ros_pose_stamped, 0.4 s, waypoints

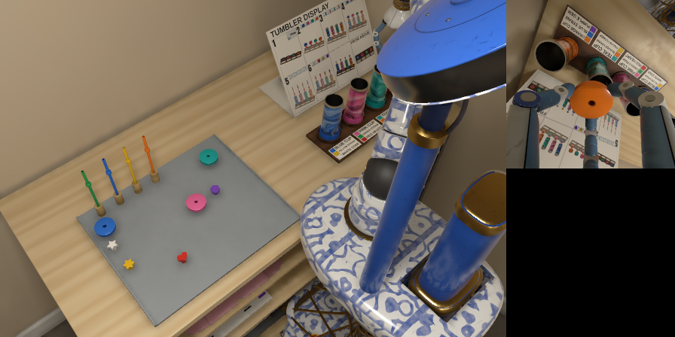R 405 -437 1087, 0 1 -100, -5 100 1, 51, tips 0 -32 146, 29 18 146, -30 18 146. Base. Camera -294 674 2084, 48 -38 -79, -64 -77 -2
pose: {position: {x: 0.4048, y: -0.4369, z: 1.0875}, orientation: {x: -0.025, y: 1.000, z: 0.004, w: 0.000}}
gripper: {position: 0.0513}
thumb: {thumb_x: 0.0000, thumb_y: -0.0321, thumb_z: 0.1455}
index: {index_x: 0.0286, index_y: 0.0179, index_z: 0.1460}
middle: {middle_x: -0.0301, middle_y: 0.0182, middle_z: 0.1458}
base: {forward: 0.0000, left: 0.0000, turn_left: 0.000}

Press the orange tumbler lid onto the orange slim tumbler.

pose: {position: {x: 0.4019, y: -0.5152, z: 1.0864}, orientation: {x: -0.024, y: 1.000, z: -0.002, w: 0.001}}
gripper: {position: 0.0366}
thumb: {thumb_x: 0.0000, thumb_y: -0.0025, thumb_z: 0.1318}
index: {index_x: -0.0090, index_y: -0.0058, index_z: 0.1230}
middle: {middle_x: 0.0091, middle_y: -0.0034, middle_z: 0.1220}
base: {forward: 0.0004, left: 0.0002, turn_left: 0.001}
